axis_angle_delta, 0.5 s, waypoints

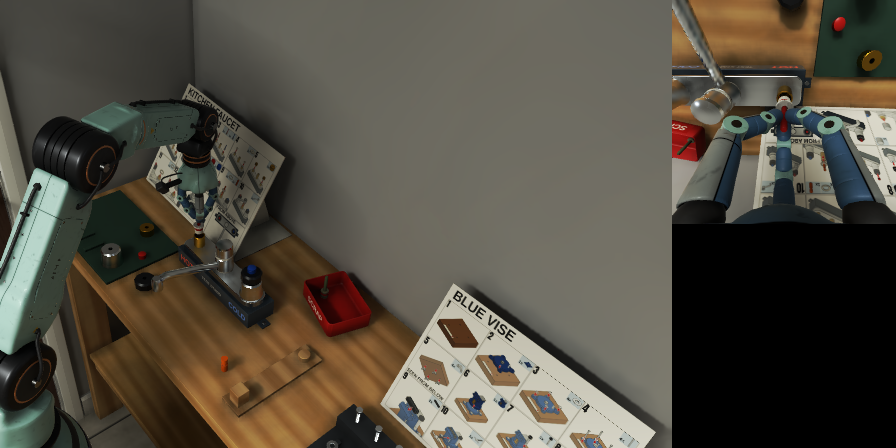R 484 179 154, 0 -1 -100, 52 85 0, 3, tips 0 -10 146, 9 5 146, -8 4 147. Base. Camera -189 -810 1125, 59 50 -63, 71 -70 11

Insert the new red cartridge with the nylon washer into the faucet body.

position: 0.0 0.0 -1.6; rotation: -0.30 0.45 0.84 0.3; gripper: 0.0; thumb: 0.0 0.7 -0.3; index: -0.8 -0.5 -0.5; middle: 0.9 -0.5 -0.5
base: -0.1 0.0 0.0
